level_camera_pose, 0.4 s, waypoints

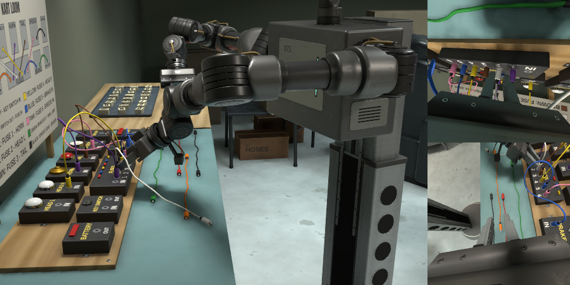R -110 356 1539, 10 77 -63, -99 0 -15, 23. L -249 462 1286, -74 64 23, -30 0 -96, 19. Base. Camera 536, 0 30 95, 100 1 0
R473589635510577437401500485023 L438615572426564523470500404019 B500500500

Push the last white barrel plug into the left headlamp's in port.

R473589633511577437401500483023 L452604565429565527479517404021
